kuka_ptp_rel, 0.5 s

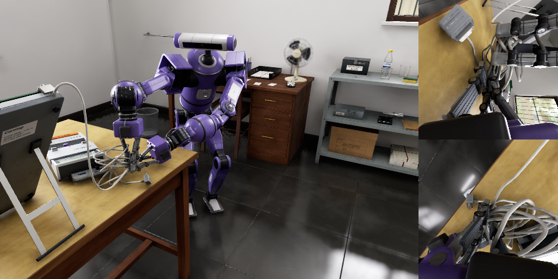R joints 104 68 -35 46 66 -96 14, 784 -468 844, 16 -3 -99, -27 -96 -2, 8. L joints 107 -4 -46 36 -93 19 -132, 724 -474 804, 36 -90 -25, 10 -23 97, 0. Torso joints 235. Camera 1815 -473 1376, -88 26 -40, 28 96 1

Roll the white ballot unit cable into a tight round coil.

R: PTP_REL {A1 2.76, A2 -3.87, A3 -2.10, A4 -9.09, A5 -1.63, A6 0.47, A7 -7.49}
R: GRIP(5.7)
L: PTP_REL {A1 0.00, A2 0.03, A3 -0.10, A4 0.09, A5 -0.09, A6 -0.04, A7 0.17}
